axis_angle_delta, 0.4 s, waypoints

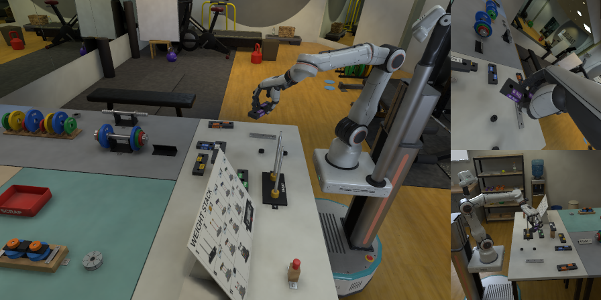R 485 44 253, 2 -16 -99, 79 -60 12, 44, tips 28 58 176, 42 122 181, 9 123 179, -14 53 84, -30 54 77. Base. Camera 580 1229 807, 6 -83 -56, -100 -9 3

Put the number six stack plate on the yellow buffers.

position: -2.8 14.5 4.7; rotation: 0.14 0.00 0.99 19.3; gripper: 2.9; thumb: 0.1 2.7 -1.2; index: -0.2 -1.6 0.0; middle: -0.1 -1.5 -0.2; ring: 0.0 0.1 0.0; little: 0.1 0.0 0.1
base: 0.0 0.0 0.0
